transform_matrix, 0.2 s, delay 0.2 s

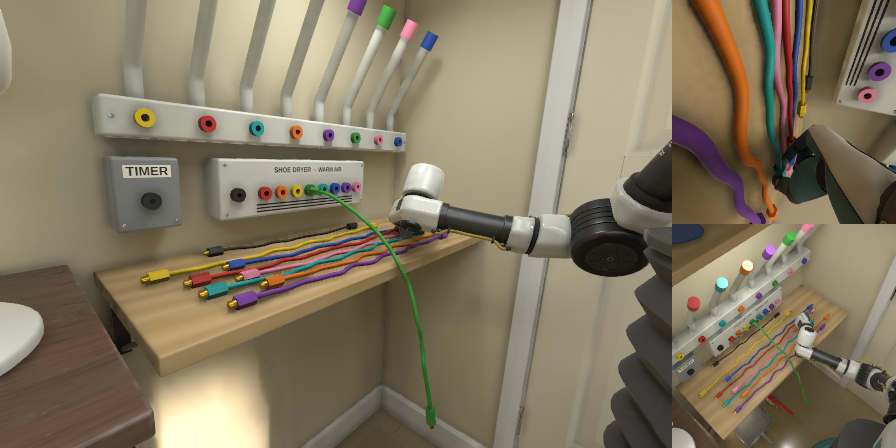R 445 -589 794, -35 -73 -58, 92 -37 -8, 3, tips 15 34 124, 15 61 125, 6 43 71, -10 40 62, -21 39 57. Base. Camera 328 266 979, 37 -91 -20, -92 -38 3
matrix: 0.156 0.924 -0.350 0.445 0.569 -0.373 -0.733 -0.589 -0.808 -0.084 -0.584 0.794; gripper: 0.003; thumb: 0.015 0.034 0.124; index: 0.015 0.061 0.125; middle: 0.006 0.043 0.071; ring: -0.010 0.040 0.062; little: -0.021 0.039 0.057
base: 0.000 0.000 0.000

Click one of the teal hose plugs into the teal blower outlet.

matrix: 0.153 0.923 -0.352 0.444 0.570 -0.374 -0.732 -0.589 -0.807 -0.088 -0.584 0.803; gripper: 0.000; thumb: 0.019 0.064 0.111; index: 0.021 0.032 0.112; middle: 0.006 0.043 0.066; ring: -0.010 0.040 0.059; little: -0.021 0.040 0.053
